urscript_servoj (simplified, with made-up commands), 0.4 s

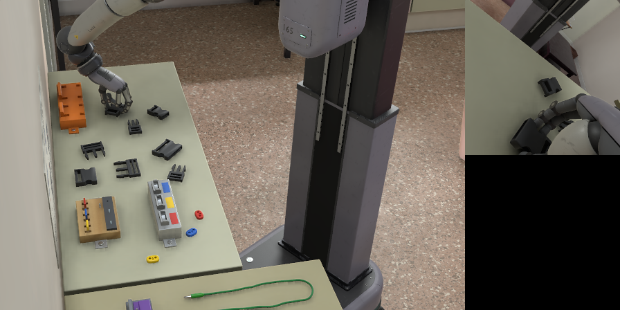R joints 98 11 -43 76 -123 83 -9, 374 -355 13, 0 0 -100, -49 87 0, 30, tips 13 17 104, 20 59 105, 5 59 105, -8 34 53. Torso joints 812. Base. Camera 1320 966 1058, -58 -56 -59, -71 70 3
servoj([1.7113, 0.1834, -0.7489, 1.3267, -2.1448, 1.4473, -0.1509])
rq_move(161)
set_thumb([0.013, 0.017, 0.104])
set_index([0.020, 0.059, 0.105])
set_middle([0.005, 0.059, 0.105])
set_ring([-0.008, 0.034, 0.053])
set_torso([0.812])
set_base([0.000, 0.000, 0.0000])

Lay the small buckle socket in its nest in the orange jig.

servoj([1.7419, 0.1809, -0.7636, 1.3460, -2.1451, 1.4645, -0.1353])
rq_move(208)
set_thumb([0.015, 0.035, 0.100])
set_index([0.019, 0.050, 0.103])
set_middle([0.005, 0.050, 0.103])
set_ring([-0.008, 0.034, 0.050])
